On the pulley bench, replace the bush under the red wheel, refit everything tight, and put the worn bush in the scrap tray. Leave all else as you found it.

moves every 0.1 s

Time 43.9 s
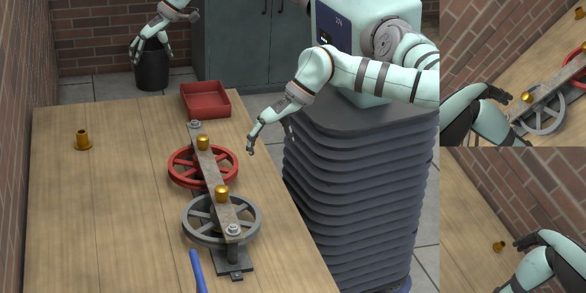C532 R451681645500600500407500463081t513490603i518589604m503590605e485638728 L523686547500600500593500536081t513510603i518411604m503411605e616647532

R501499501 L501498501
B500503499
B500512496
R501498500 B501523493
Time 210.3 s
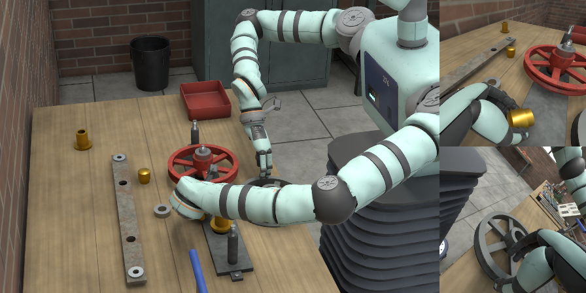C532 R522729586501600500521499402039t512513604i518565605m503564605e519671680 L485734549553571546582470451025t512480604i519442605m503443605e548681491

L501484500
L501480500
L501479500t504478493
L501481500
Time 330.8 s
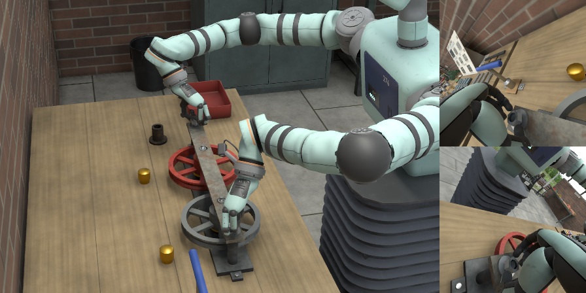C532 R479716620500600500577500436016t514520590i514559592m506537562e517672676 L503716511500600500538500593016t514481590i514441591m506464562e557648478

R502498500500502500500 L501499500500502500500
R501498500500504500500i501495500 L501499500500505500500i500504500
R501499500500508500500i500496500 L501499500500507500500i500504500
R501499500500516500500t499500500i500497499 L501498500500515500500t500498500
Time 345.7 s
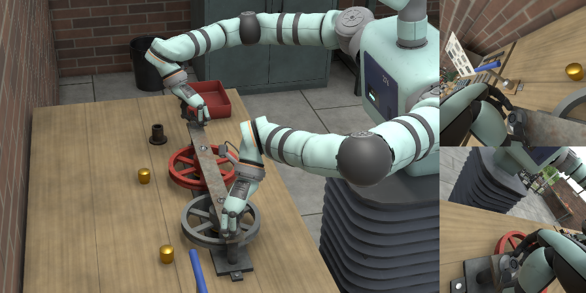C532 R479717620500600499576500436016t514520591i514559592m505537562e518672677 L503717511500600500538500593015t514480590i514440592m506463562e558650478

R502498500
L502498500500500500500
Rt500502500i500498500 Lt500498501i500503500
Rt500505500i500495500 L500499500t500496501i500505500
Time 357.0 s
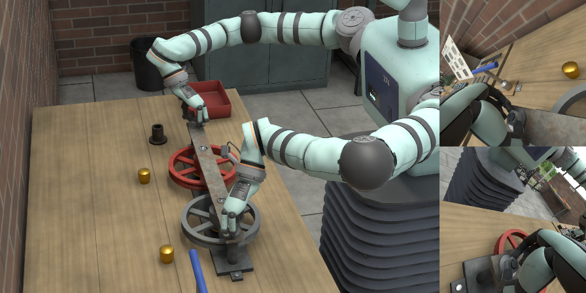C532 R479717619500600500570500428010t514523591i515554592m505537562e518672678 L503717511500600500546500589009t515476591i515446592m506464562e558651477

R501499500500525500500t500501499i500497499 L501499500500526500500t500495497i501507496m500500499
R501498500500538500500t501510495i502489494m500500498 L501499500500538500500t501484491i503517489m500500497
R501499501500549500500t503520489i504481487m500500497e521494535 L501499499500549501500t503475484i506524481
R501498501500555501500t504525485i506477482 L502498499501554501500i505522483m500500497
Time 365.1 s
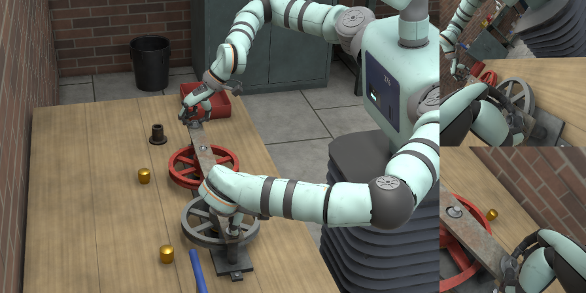C532 R479717620499600500402499479008t513525590i515554593m506538553e528663695 L503718511499600500474500403004t519472589i515448592m506463553e565667471

Rt504506497i502489494 L499498500500519500500i500502499m500500502
Rt503508497i501489494 Lt495501500m500500503
Lm500501503
Lt496498499i501505498m500500501
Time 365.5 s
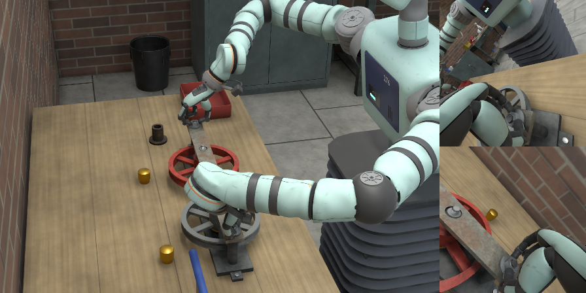C532 R479717620499600500402499479009t513525590i514554593m506538553e528663695 L503717511499600501458500409008t516475590i515447592m506463555e561667474

Rt502504499i501495498 Lt501498499i500503499
Rt501500500i501500500 L501498500499499499500t504499500i500501500m500500499
R502499501501499499500t500499500i500501500 Lt504501500i500499500m500500499
Rt500498500i500502500 Lt502502500i500498500
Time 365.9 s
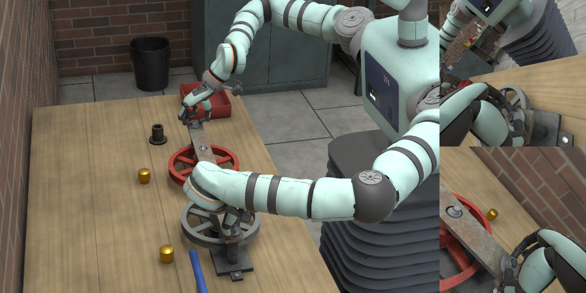C532 R480717620500600500402500479010t513524590i515555593m506538553e528663695 L503717511500600500459499409008t518475590i515446592m506463555e561667474

R502492500500500500500t500497500i500502500 L501491500t501503500i500498500
R501481500500501500500t500496500i500504500 L501480500t500504500i500497500
R501475500500501500500t500494500i499507499m500499504 L502475501501501500500t498506501i499493499m500500503
R501475500t500496500i499505499m500500505 L502476501t496505500i499494499m500500505
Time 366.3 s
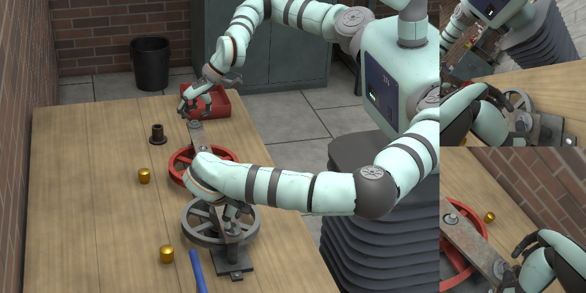C532 R480711620500600500402500479016t513520590i515559593m506538553e528660695 L503711511500600500458500409014t518479590i514442592m506463555e561664474

R501482500m500500505 L501483500500500500500i499496499
Rm500500505 L501492500i500499500m500500505
Rm500500504 Lt498501500
R501499500m500499504
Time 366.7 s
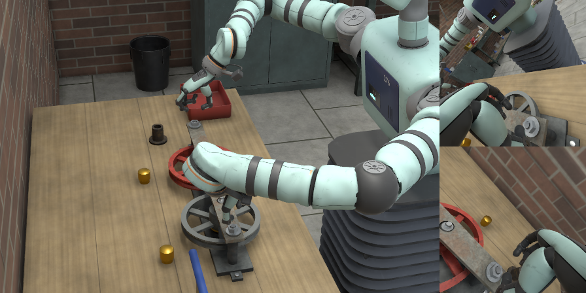C532 R480707620500600500402500479019t513518590i514562592m506537560e528658695 L503707511500600500458500409019t515482590i514438591m506463561e561662474

hold
Lt500501502i500499502m499500502
Lt500505508i500493509m499499512
Lt501515513i501482513m498490529
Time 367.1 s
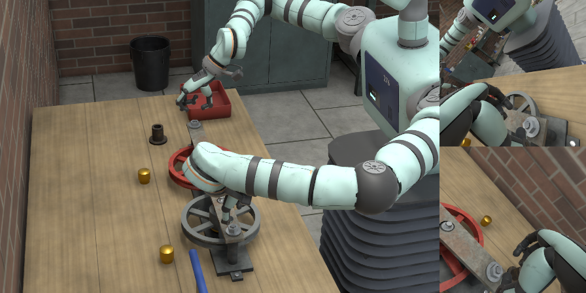C532 R480707620500600500402500479019t513518590i514562592m506537562e528658695 L503707511500600500458500409024t514485595i514434597m505463568e561662474

Lt501523512i502477510m498465540
Lt501523506i504481504m499453531
Lt498515501m500457516
Lm500476502
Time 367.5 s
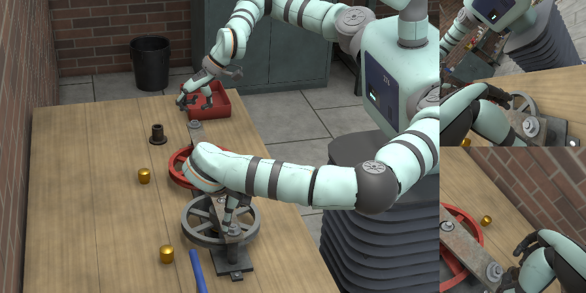C532 R480707620500600500402500479019t513518590i514562592m506537562e528658695 L503707511500600500458500409081t514509604i517411604m503418606e561662474

Li501499500m500488500
hold
hold
Rt501499502i500501502m500500502
Rt501494508i500507509m499501512
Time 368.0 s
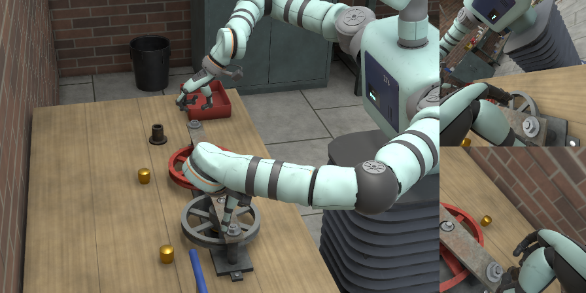C532 R480707620500600500402500479020t514517591i514562593m506536563e528658695 L503707511500600500458500409081t513510603i518411604m503410606e561662474

Rt501484513i501518513m498510529
Rt499476512i503523510m498535540
Rt501478506i504519504m499547531
Rt499486501m500544516
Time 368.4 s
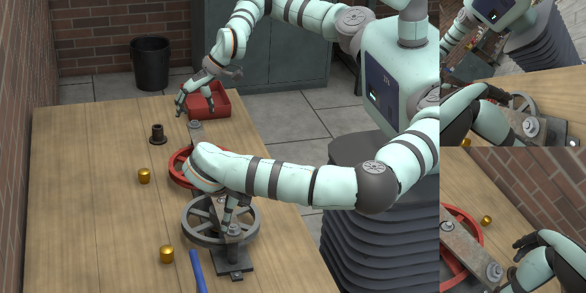C532 R480707620500600500402500479066t514496605i516586605m503563603e528658695 L503707511500600500458500409081t513510603i518411604m503410606e561662474

Rt499493499i502503499m500524502
Rm500512499
hold
Ri500503499m500503500
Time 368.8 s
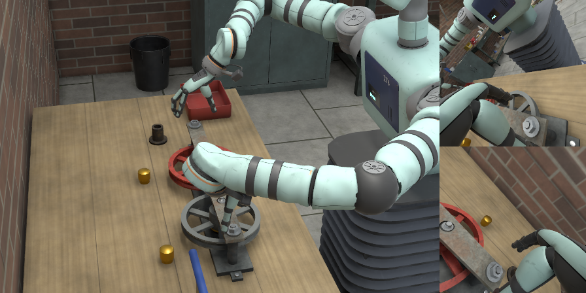C532 R480707620500600500402500479081t513489603i518585605m503589605e528658695 L503707511500600500458500409081t513510603i518411604m503410606e561662474

hold
hold
R493497493t500510501i500495500m500493500 L491497501500490500500t500491501i500505501m500506499
R484495483t500516501i500489500m500488500 L480495503500478500500t500485501i500511501m500511499
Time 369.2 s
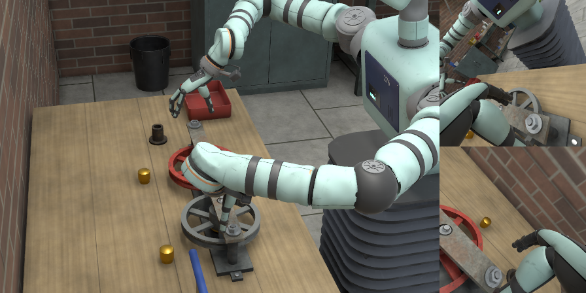C532 R477706618500600500402500479079t513494604i517584606m503587605e527658694 L500706512500600500468500405080t513506604i518414605m503413605e560662474

R473496472t500514501i500489500m500488500 L470496504500465500500i500512501m500511500e497497503
R463498464t500506500m500489500 L463498503500454501500t500495500i500510500m500511500e499496500
R459499459t500503500i500500499m500495500 L461498503500449501500t500497500i500504500m500506501e501496499
R459502459t500505500i500499500m500499500 L463500503500447501500i500499500m500501500e501494499
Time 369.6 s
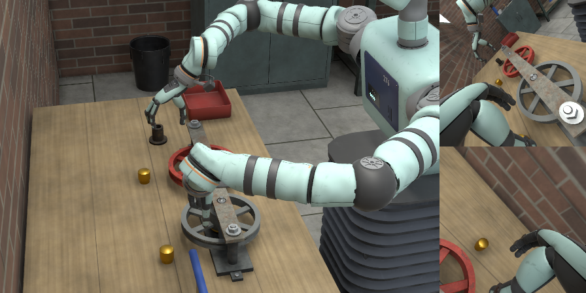C532 R461706602501600500402501479059t513504604i517576605m503575605e517662677 L484706513501600500536499407059t513496605i518425605m503425605e560660474

R463514463t500501500i500498500m500499500 L466505504500447501500t500488500i500505500m500501500e499491501
R469529469 L469511504500447502500t500499500i500502500m500502500
R479538479 L473520504499446502500t500490500i500507500m500505500
R489540489m500499500 L479527504500447501500t500505500i500499500m500502500
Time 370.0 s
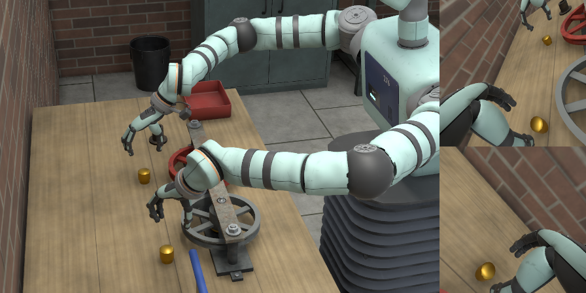C532 R449720590501600501402501479057t513505604i517574605m504574605e512670659 L471714515502600500592498461049t513489605i518429606m503427605e558655476

R496532497 L486530504500453502500i500499500
R499521500 L492530502499459502500m500499500
R501510501 L497525501499469501500
L500518500500479501500
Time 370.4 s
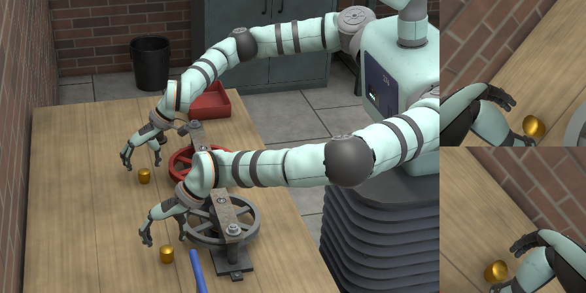C532 R448728589500600500402500479057t513505604i517574605m504574605e512675656 L467726515501600500599499515055t513495605i518427605m503427605e552655483

L501509500500489501500
hold
hold
L502499501
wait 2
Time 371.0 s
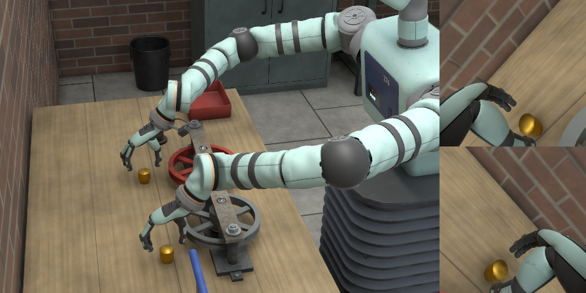C532 R448728589500600500402500479057t513505604i517574605m504574605e512676656 L467728515500600500598500521056t513495605i518427605m503427605e550656485

hold
L502498501
hold
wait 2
R501504501t500505500i500495500m500495500 L501506501t500496500i500504500m500505500
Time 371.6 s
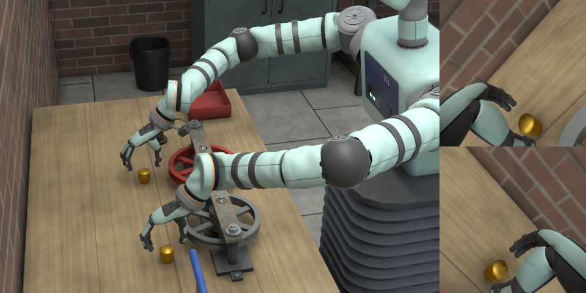C532 R448728589500600500402500479057t513505604i517574605m504574605e512676656 L467728515500600500598500521056t513495605i518427605m503427605e550656485

R501511501 L502512501
R501514500t500505500i500495500m500495500e501506496 L502514501t500496500i500504500m500505500
R502513500t500505500i500495500m500495500e500505495 L501513501t500496500i500505500m500505500
R502509500t500505500i500495500m500495500 L501510500t500496500m500505500
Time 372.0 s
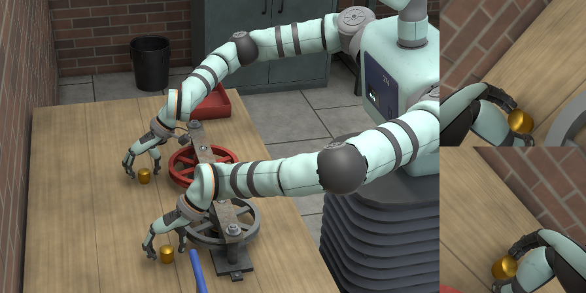C532 R448734589500600500402500479046t513510604i517568605m504568605e513678656 L467735516500600500598500521047t513491605i518431606m503432605e550660486

R501506501i500495500m500495500 L502506501t500496500i500505500m500505500
R501503501t500504500i500495500m500495500 L502502501t500496500i500505500m500505500
Rt499504500i500495500m500495500 Lt500496500i500506500m500505500
Rt499504500i500495500m500495500 Lt500496500i500506500m500505500
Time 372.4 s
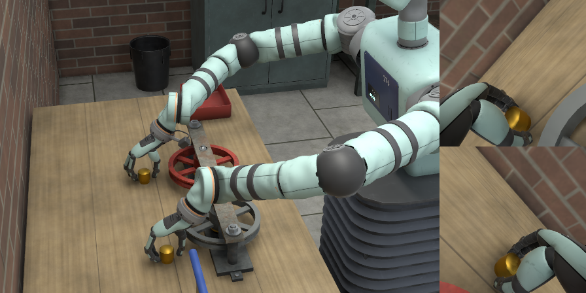C532 R448736589500600500402500479034t513516604i517561605m504561605e513679655 L467737516500600500598500521035t513486605i518438606m503439605e549661486

Rt500504500i500495500m500495500 Lt500496500i500506500m500505500
Rt500504500i500495500m500495500 Lt500495500i500503500m500505500
Rt500504500i500501500m500495500 Lt500495500i500500499m500505500
Rt500499500m500495500 Lt499500500i500499500m500506500
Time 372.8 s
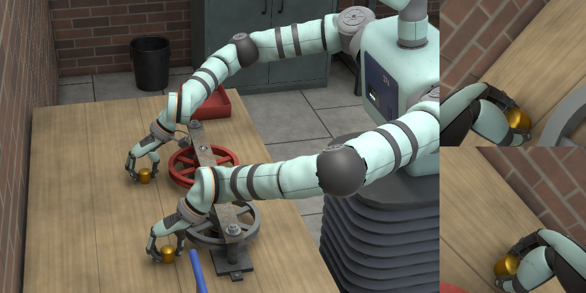C532 R448736589500600500402500479028t513518605i517559605m504557606e513679655 L467737516500600500598500521028t513483605i518441605m503444606e549661486

Rt500504499i500497499m500499499 Lt500495499i500505499m500502499
Rt501510498i500492499m500498499 Lt500489497i500509498m500503498
Rt501512498 Lt501486497i500509498
Rt501509498i500495499m500498499 Lt500489498i500506499
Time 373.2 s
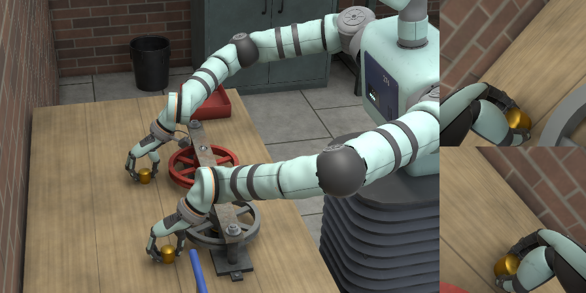C532 R448736589500600500402500479027t513518604i518558605m503557605e513679655 L467737516500600500598500521026t513482604i518443605m503444605e549661486

Rt501510498i500494499m500497499 Lt501488498i500507499m500504499
Rt501512498i500492498
R501497501m500496499 L501497500t501488497i499508498
R501491500 L501491500t501487497
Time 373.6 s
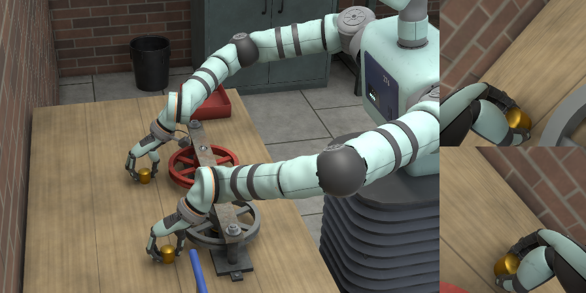C532 R448736589500600500402500479026t513519605i518558605m503556605e513679655 L467736516500600500598500521026t513482604i518443606m503444606e550661486

R502483500t501512497 L501483501m501504498
R502476501i499491498 L502476501i500509497e499486501
R502470501500496500500t501513496m500496498 L502470501500498500500t501486497m501505498
R504464500500479500500t501515496i499490497m500495498 L504459503500490500500t501484496i500510497
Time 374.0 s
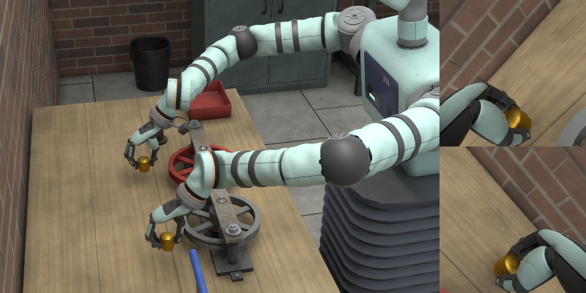C532 R448725589500600500404500473026t513519604i518558606m503556605e512674657 L468725516500600500597500524025t513482604i518444605m504444605e550655485

R506460501500460500500t501516496i499489497 L508451506500482500500
R511460502500448500500 L519451515500475500500i499510497
R516463503500444500500 L529457525500470499500e495464519
R523469503499443500500 L539472532500467499500e492463527
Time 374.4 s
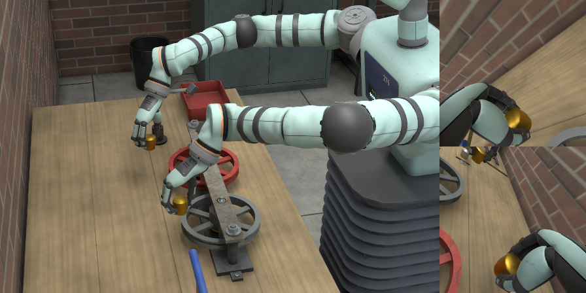C532 R453710590500600501450501414025t513519604i517558605m503556605e513669664 L477706524500600501581500559025t513482604i518444605m504444605e551640488

R529477503499442499500 L545487535500467499500
R532486502500442499500 L543497533499472499500
R535491501500442499500 L537501529499477499500
R538496502500442499500 L528506520500484499500
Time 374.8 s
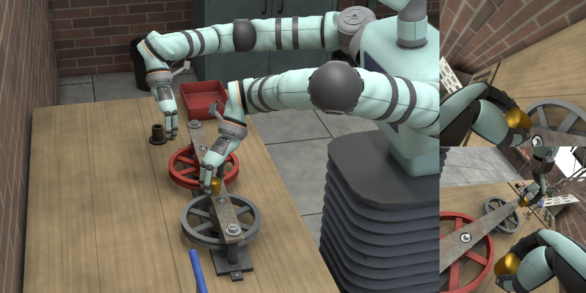C532 R467705591499600500534501406025t513519604i517558605m503556605e512670660 L494706537499600500552500585025t513482604i518444605m504444605e547629502

R539498503500442499500 L517507512500490499500
R538501502500446499500 L509504505
R535503502500452499500 Lt502484496
R528506502501464500500
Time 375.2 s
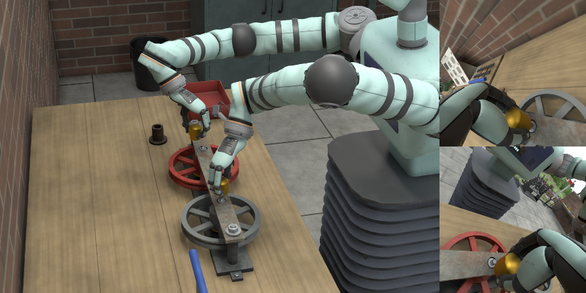C532 R482706592499600499589500454025t513519604i517558605m503556605e511670652 L497708539500600500547500588025t513482604i518444605m504444605e546628506

R519508501501476500500 L501499500
R510505501501488499500
hold
hold
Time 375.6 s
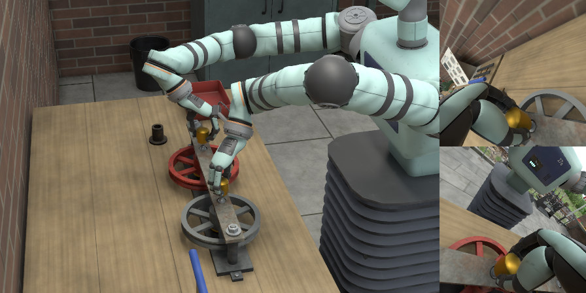C532 R485708593500600500595500469025t513519604i517558605m503556605e511671650 L497708539500600500547500588025t513482604i518444605m504444605e546628506

R502498500500500500500
R502499500
R502502499501500499500t500515496 L501501499
R502505498e501508490 L501504499
R501506498501500499500 L501505499
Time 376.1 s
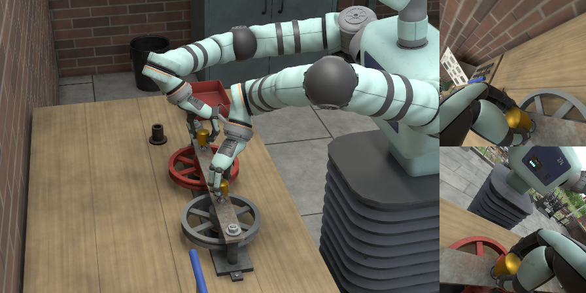C532 R485710592501600501595499469025t512519604i517558605m503556605e511672649 L497710538500600500547500588025t513482604i518444605m504444605e545628506

R501504500 L501504500
R502503500 L501504500500499501500
R502502500 L501503500
R502501500
